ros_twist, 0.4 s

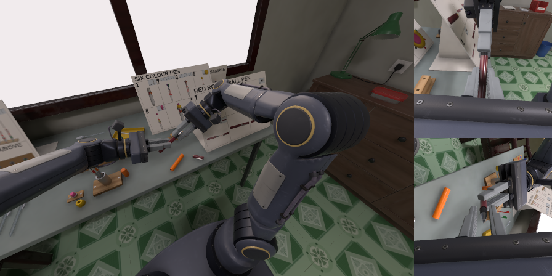R 416 -123 173, 6 82 -56, 17 55 82, 19. L 419 -77 149, -6 -96 -26, -100 7 0, 12. Base. Camera 43 -39 527, 62 -34 -71, -48 -88 0

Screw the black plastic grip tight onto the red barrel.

right_twist: {linear: {x: 0.001, y: 0.001, z: -0.002}, angular: {x: -0.12, y: -1.84, z: 1.27}}
right_gripper: {position: 0.019}
left_twist: {linear: {x: 0.000, y: 0.000, z: 0.000}, angular: {x: 0.00, y: 0.00, z: 0.00}}
left_gripper: {position: 0.000}
cmd_vel: {linear: {x: 0.000, y: 0.000}, angular: {z: 0.000}}
